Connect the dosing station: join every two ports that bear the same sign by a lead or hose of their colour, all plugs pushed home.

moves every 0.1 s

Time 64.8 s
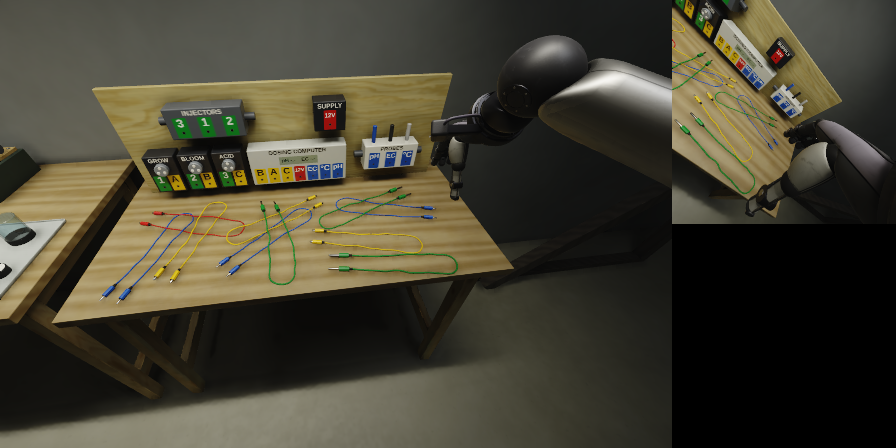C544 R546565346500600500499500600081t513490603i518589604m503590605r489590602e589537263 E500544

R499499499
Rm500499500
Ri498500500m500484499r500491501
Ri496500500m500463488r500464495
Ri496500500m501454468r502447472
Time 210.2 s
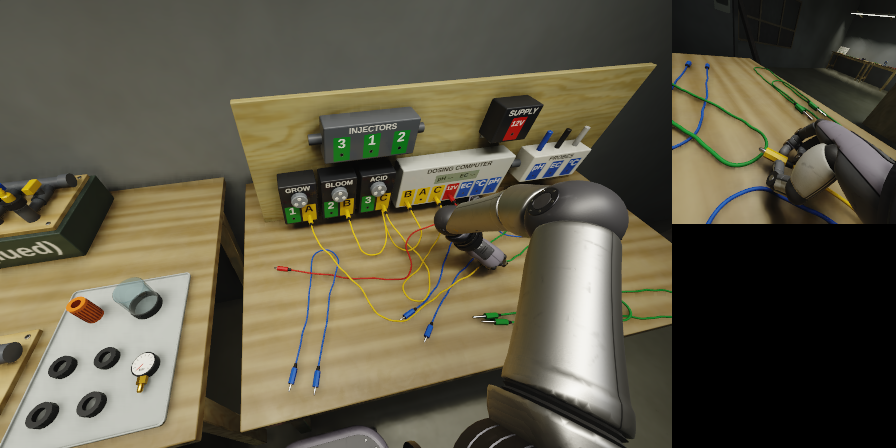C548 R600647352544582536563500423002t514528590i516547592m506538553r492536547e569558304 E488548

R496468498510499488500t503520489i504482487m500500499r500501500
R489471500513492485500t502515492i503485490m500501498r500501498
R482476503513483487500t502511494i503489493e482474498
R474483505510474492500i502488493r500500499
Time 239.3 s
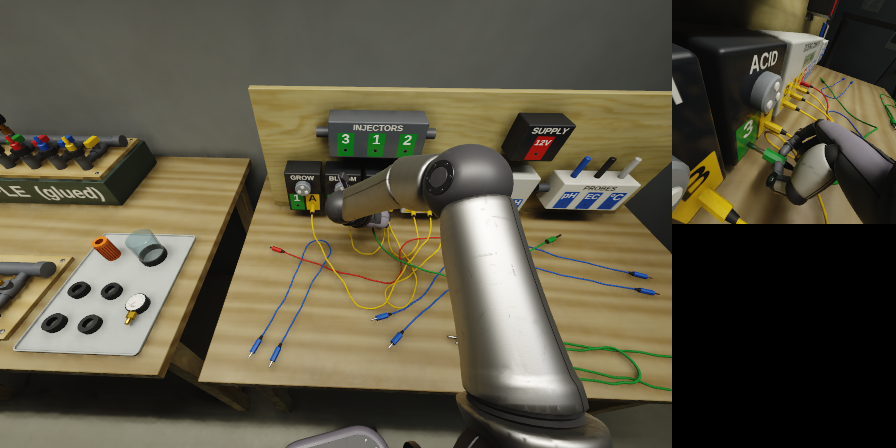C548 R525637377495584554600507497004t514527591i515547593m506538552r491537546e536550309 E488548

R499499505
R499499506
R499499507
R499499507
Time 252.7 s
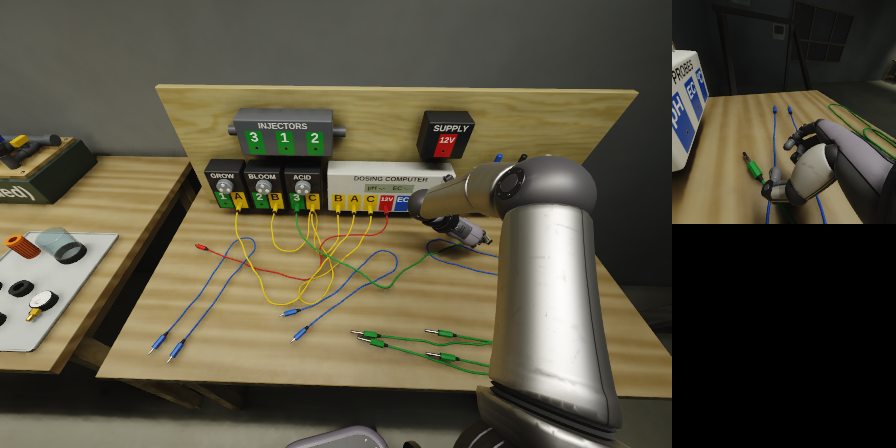C548 R587635363548574547570500429016t514519590i514560592m505536562r491534555e557553307 E488548

R520524515499507500500
R522527517499507500500
R518526513500505500500
R512523509
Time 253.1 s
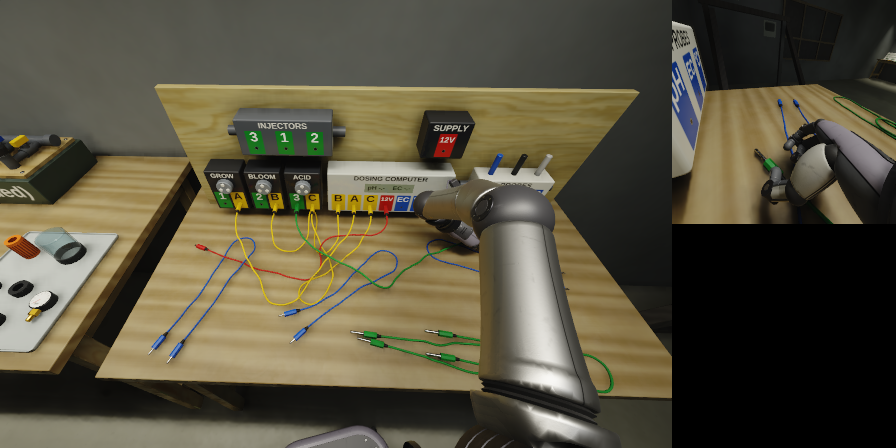C548 R595645368551575542564500423016t514519590i514560592m505536562r491534555e556566310 E488548

R506520505
R502517502
R500512500500500500500
hold
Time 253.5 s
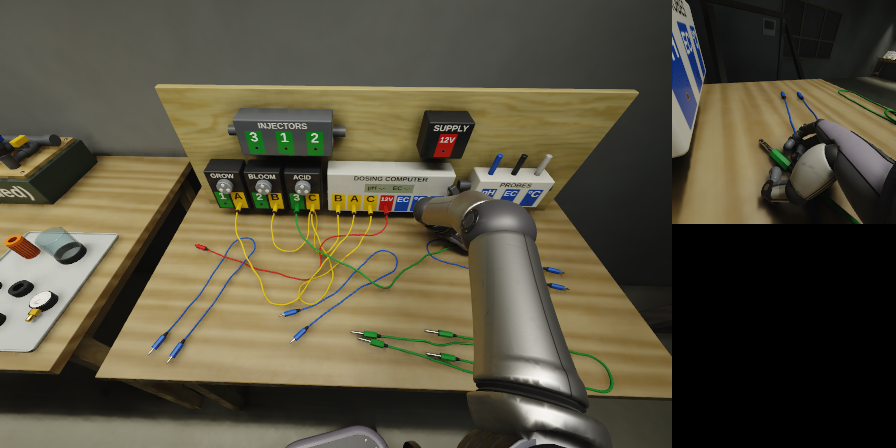C548 R596651369552575542563500423016t514519590i514560592m505536562r491533555e555573311 E488548

hold
Rt500501500i500498500
Rt501505500i501495500
hold
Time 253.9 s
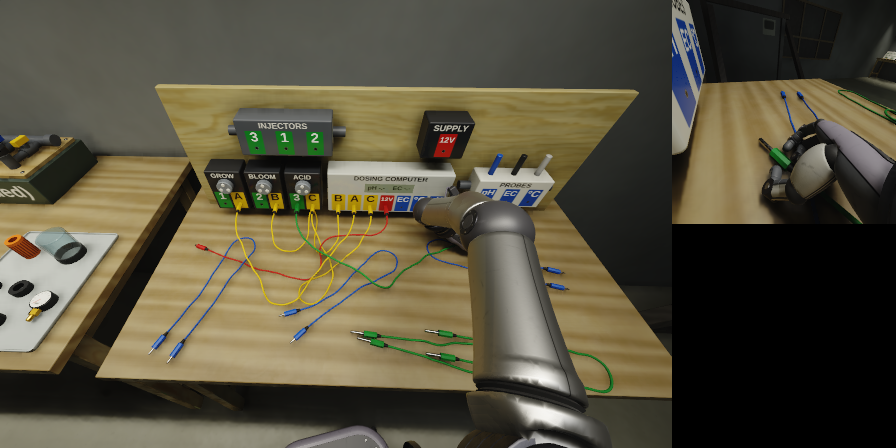C548 R596651369552575542563500423012t514522590i514557592m505536562r491533555e555574311 E488548

Ri501495500
Rt500502500i500495500
Ri500495500
Rt500502500i500495500
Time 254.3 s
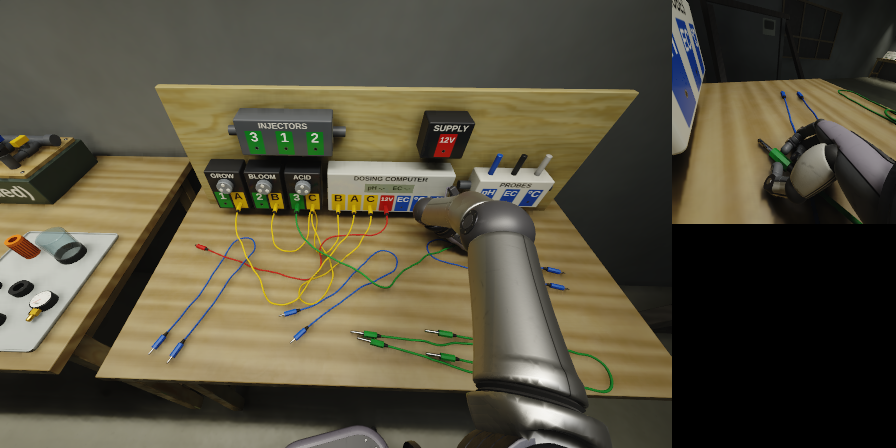C548 R596651369552575542563500423007t515524590i515551592m505536562r491533555e555574311 E488548

Rt500503500i501495500
Rt500499500i500499500
Rt500503499i501496498
Rt500507497i501493496m500500498r500500498
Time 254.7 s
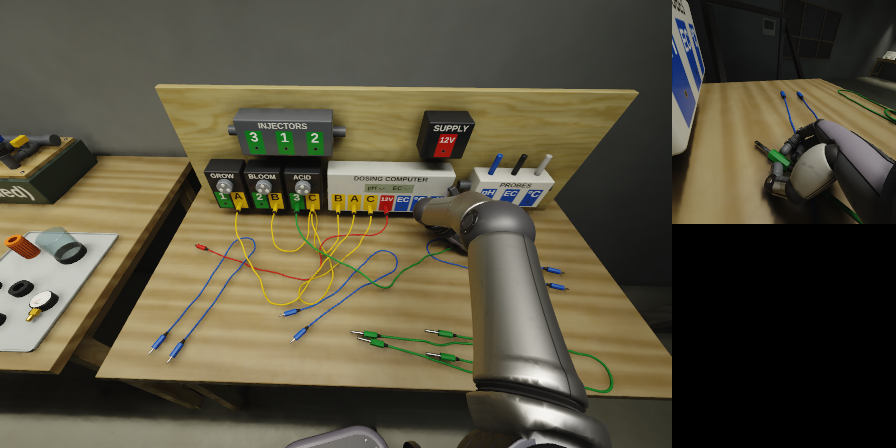C548 R596651369552575542563500423005t515525591i515549592m505536562r491533555e555574311 E488548

Rt501510496i502491495m500500497
Rt501510496i502491495r500500497
Rm500500497
Rt501511495i501491495
